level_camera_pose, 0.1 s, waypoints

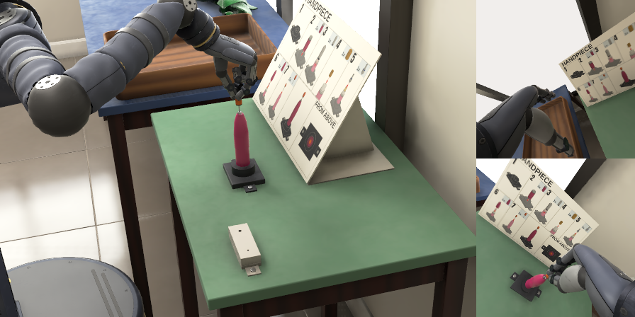R -37 627 1322, 1 100 1, 95 -1 31, 0, tips 16 41 124, 25 48 125, 6 47 124, -10 41 61, -22 40 55. L -125 487 1673, 0 100 0, -92 0 -39, 96, tips 15 12 123, 21 -106 124, 4 -106 125, -13 -107 122, -28 -104 102. Base. Camera 822, -3 51 86, 100 6 0
R491657580501600501595499531000t500500500i500500500m500500500r500500500l500500500 L469622668500600500408500461096t500500500i500500500m500500500r500500500l500500500 B500500500

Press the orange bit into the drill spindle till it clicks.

R491657580500600500595500530000t500507498i498496499m499497500
